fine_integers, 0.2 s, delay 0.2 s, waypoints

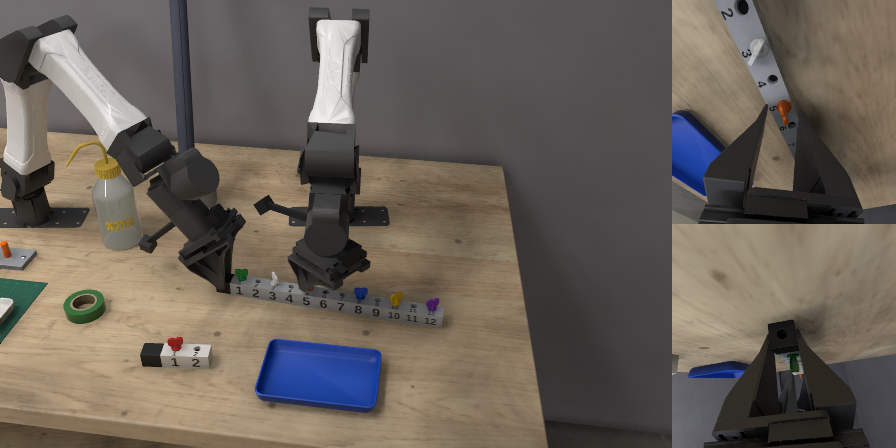R 278 94 20, 15 59 -79, -97 25 0, 25. L 313 245 46, 1 0 -100, -69 72 -1, 32. Camera 1117 256 710, -82 3 -57, 3 100 1
27845,9418,1962,-15757,20262,5384,2466,31339,24450,4551,-11715,29069,-84,3247

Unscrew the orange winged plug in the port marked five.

27856,9411,1965,-15851,20177,5366,1434,31379,24161,4511,2217,31221,-25,3244
